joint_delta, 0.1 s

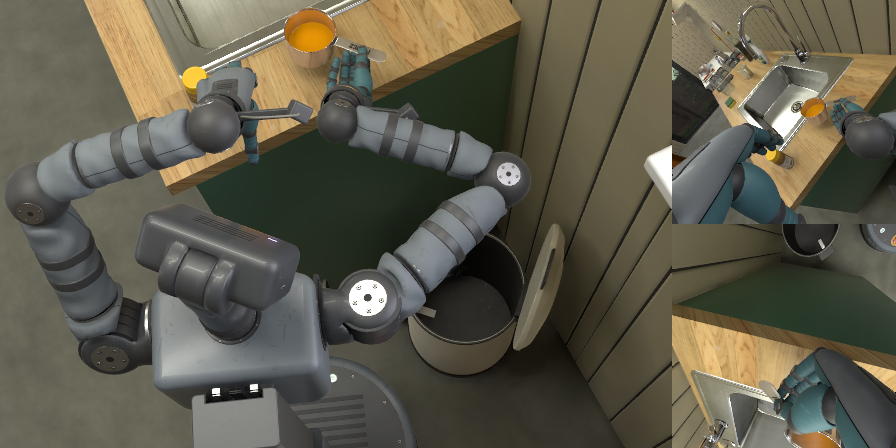R joints 89 56 -75 126 52 -91 -105, 510 -215 1093, 98 -17 -11, -11 2 -99, 0, tips 15 43 123, 18 55 124, 1 53 125, -13 49 121, -28 52 109. L joints 152 9 -86 85 114 -99 79, 320 -52 1285, 0 0 -100, -100 0 0, 96, tips 15 12 123, 21 -106 124, 4 -106 125, -13 -107 122, -28 -104 102. Torso joints 725. Camera -308 -238 2508, 35 6 -93, -9 -99 -10

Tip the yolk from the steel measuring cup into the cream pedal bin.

R507515509502514501488501t506534479i502481491m505485492r501497498l500500500
